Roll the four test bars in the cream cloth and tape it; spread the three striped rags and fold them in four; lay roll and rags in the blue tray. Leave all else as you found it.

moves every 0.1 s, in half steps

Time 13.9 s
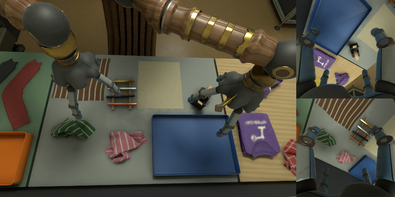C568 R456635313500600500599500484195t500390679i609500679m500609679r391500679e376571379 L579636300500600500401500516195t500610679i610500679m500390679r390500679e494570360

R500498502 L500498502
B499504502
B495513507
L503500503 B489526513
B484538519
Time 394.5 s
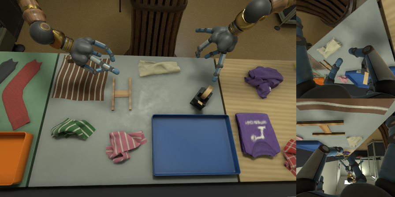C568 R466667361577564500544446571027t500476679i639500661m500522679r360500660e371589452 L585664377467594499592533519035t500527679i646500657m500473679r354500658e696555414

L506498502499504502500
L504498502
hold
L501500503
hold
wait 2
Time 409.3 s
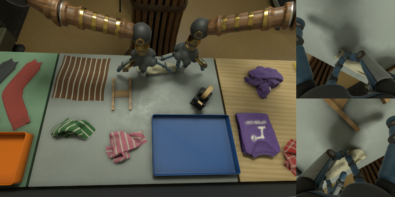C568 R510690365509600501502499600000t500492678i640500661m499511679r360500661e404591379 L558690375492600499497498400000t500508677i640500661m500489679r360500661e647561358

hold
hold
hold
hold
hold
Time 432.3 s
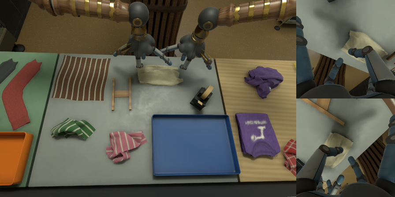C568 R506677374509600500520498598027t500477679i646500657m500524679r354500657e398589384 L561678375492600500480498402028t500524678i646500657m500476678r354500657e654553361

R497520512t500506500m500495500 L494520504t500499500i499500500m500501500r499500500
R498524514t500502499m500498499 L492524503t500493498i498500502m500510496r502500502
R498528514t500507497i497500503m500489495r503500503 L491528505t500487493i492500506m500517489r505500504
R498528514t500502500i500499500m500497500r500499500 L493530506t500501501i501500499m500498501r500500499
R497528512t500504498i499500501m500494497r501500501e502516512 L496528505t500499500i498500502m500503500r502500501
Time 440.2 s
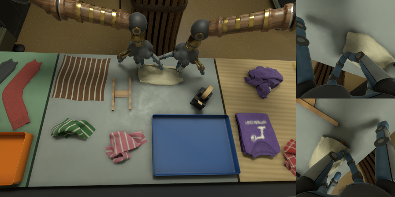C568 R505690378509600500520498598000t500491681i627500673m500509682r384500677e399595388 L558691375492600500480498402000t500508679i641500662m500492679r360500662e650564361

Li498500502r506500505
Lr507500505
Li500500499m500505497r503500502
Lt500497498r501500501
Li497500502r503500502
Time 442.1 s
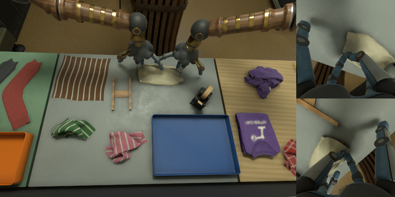C568 R505690378509600500520498598000t500491681i627500673m500509682r384500677e399595388 L558691375492600500480498402000t500508678i632500668m499492678r369500668e650564361

hold
hold
hold
Lt500498498
hold
Lt500498499
Lt500498499
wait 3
Rt500516490i505500496m500478486r494500496
Rt500504496m500503501r493500495
Rt500505495r491500495
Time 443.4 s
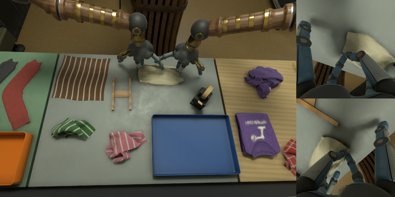C568 R505690378509600500520498598000t500492680i626500673m500511682r379500673e399595388 L558691375492600500480498402000t500509678i631500669m499492678r369500668e650564361

Rt500508494m500502500r489500493
Rt500510492i505500497r489500493
Rt500508493r491500494
Rm500495497r490500493
Ri505500496r492500494
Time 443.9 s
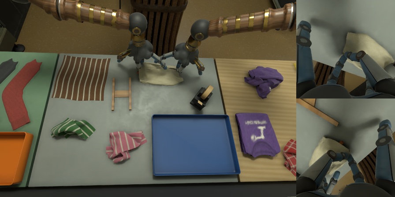C568 R505690378509600500520498598000t500500673i630500670m501515683r364500664e399595388 L558691375492600500480498402000t500509678i631500669m499492678r369500668e650564361

Ri505500496 Lm500503499
Ri505500496m499492496
Ri505500496
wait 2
L499500502500502500500t500501499i502500498m500500499r498500499
Ri505500496 L499498502t500510501i508500494m500490501r492500495
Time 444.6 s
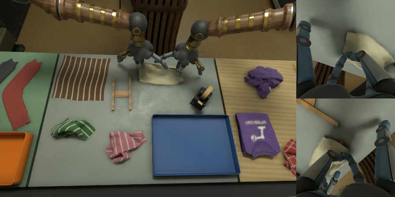C568 R505691378509600500520498598000t500500673i629500671m501515683r360500661e399595388 L558691375492600500479498402000t500510678i632500668m499492678r367500668e649564360

L497498501498506499500t500516500i513500490m500481501r488500492
L497498503499510497500t500517500i512500491m500480501r489500491
Ri505500496 L497498503499512497500t500510500m500487501
L497496503499514497500i503500497r496500496
L495496502499518497500m500499500r497500497
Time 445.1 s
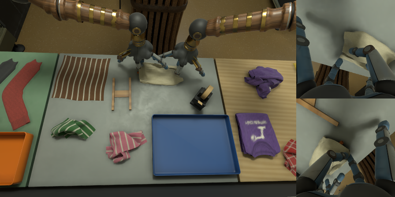C568 R505691378509600500520498598000t500500673i628500672m501515683r360500661e399595388 L557690375494600500469498405036t500528678i645500659m499472679r358500661e646562358

Ri505500496 L495498502499522497500t500499500i501500499
L497498501500524496500i503500498m501501500
L497498501500526496500r497500497
Ri505500496 L495498502500528496500r497500497e476490486
L495498502500530496500m500501500r497500497e487504495
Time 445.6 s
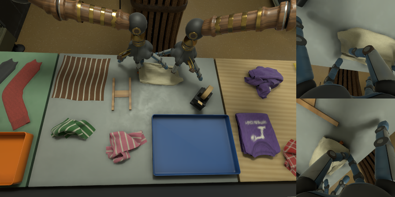C568 R505691378509600500520498598000t500500673i627500672m501515683r360500661e399595388 L556690375497600500449499414034t500527678i645500658m500473679r360500663e638557353

L497498503498532495500t500499501r494500494e485504494
Ri505500496 L497498501498534495500e480496490
L497502501499530497500t500499500m500501500e489502495
L497510501499522497500e499516502
Ri505500497 L499516502500518500500e497518503
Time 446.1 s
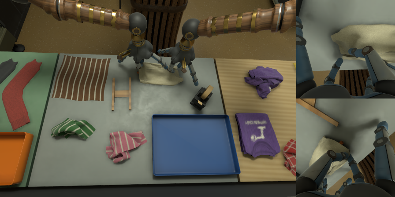C568 R505691378509600500520498598000t500500673i626500673m501515683r360500661e399595388 L555691375501600500427500432032t500526679i646500657m500474679r360500663e635559352

L499518502500516500500e490510498
L500512500500510500500
Ri505500496 L499506502500504500500
Ri505500496
Ri505500496
Ri505500496
hold
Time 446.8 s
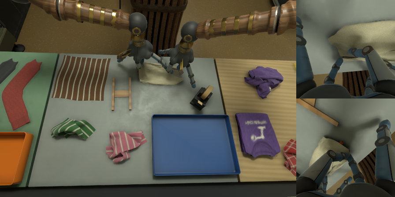C568 R505691378509600500520498598000t500500673i629500671m501515683r360500661e399595388 L555694375501600500422501438032t500526679i646500657m500474679r360500663e634561352

hold
hold
Ri505500496
hold
hold
Ri505500496
hold
hold
Ri505500496
hold
hold
Ri505500496
hold
hold
Ri505500496
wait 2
Ri505500497
L499500502
L498504504
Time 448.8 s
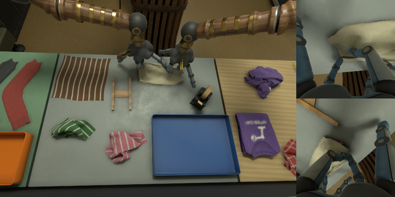C568 R505691378509600500520498598000t500500673i628500672m501515683r360500661e399595388 L555694375501600500422501438032t500526679i646500657m500474679r360500663e634561352

Ri505500496 L496508505
Ri505500496 L494512504
Ri505500496 L494512504
Ri505500496 L496508505
L498504504
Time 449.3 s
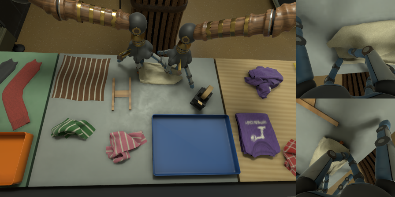C568 R505691378509600500520498598000t500500673i629500671m501515683r360500661e399595388 L553697375501600500422501438031t500525678i646500657m500474679r360500663e632564352

L499502502
Ri505500496
Lt500502501
Ri505500496
L501502503
Ri505500496
Lt500503502
Ri505500496 L501504503
hold
Lt500504502
Ri505500496
Lt500497501m500505500
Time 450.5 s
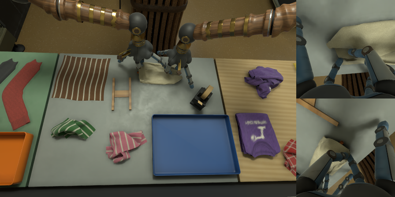C568 R505691378509600500520498598000t500500673i626500673m501515683r360500661e399595388 L553697375500600500422500438030t500524678i646500657m500474679r360500663e632564352

Lt500496501
Ri505500496 Lt500496501m500505500
Lt500502501m500506500
Lm500505500
Ri505500497 Lm500506500
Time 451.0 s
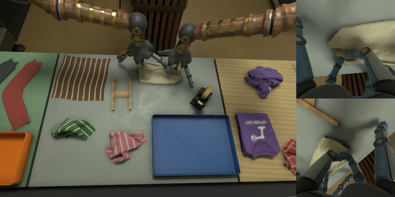C568 R505691378509600500520499598000t500500673i626500673m501515683r360501661e399595388 L553697375500600500422500438018t500520678i646500657m500482679r360500663e632564352

Lm500506500
Lt500503501m500506500
Ri505500496 Lm500506500
Ri505500496 Lm500506500
Ri505500496 Lm500506501
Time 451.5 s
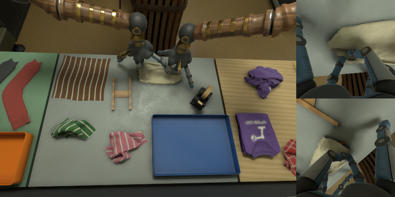C568 R505691378509600500520499598000t500500673i629500671m501515683r360500661e399595388 L553697375500600500422500438010t500521678i646500657m500492679r360500663e632564352

Ri505500496 Lm500506502
Lt500500501m500505500
Lt500491496i497500503m500511491r496500496
Ri505500496 Lt500482490i492500506m500524481r499500499
Lt500478486m500530475r503500502
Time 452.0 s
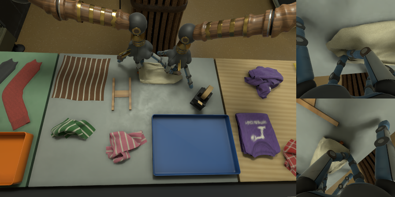C568 R505691378509600500520498598000t500500673i628500671m501515683r360500661e399595388 L553697375500600500422500438000t500518677i641500662m500499677r362500664e632564352

Ri505500496 Li492500506m500531476r505500504
Li492500506r505500504
Li492500505r503500502
Ri505500496 Li492500505
Li492500505r502500501
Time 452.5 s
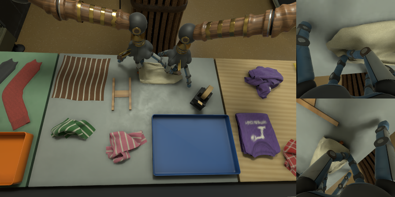C568 R505691378509600500520499598000t500500673i627500672m501515683r360500661e399595388 L553697375500600500422500438000t500518677i629500670m500500677r370500670e632564352

Li492500505r503500502
Ri505500496 Li491500505r504500502
Li491500504r504500502
Li493500503
Ri505500496 Lr504500502
Lr505500503
